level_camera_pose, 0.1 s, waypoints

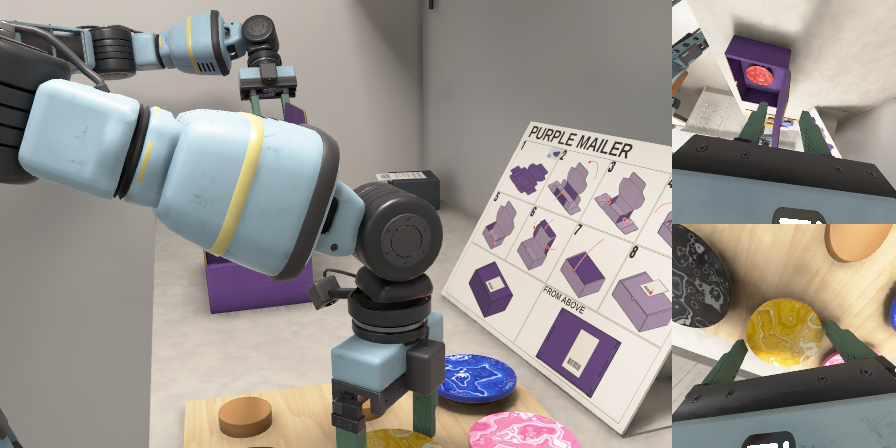R 36 358 528, 0 100 0, 58 0 82, 109. L -127 153 1322, 13 79 -60, 98 0 21, 45. Base. Camera 397, -1 26 96, 100 4 0
R509590382500600500558500582109 L468538580513579440598500521045 B500500500

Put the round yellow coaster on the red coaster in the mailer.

L468538581514579440598500522045 B500499500
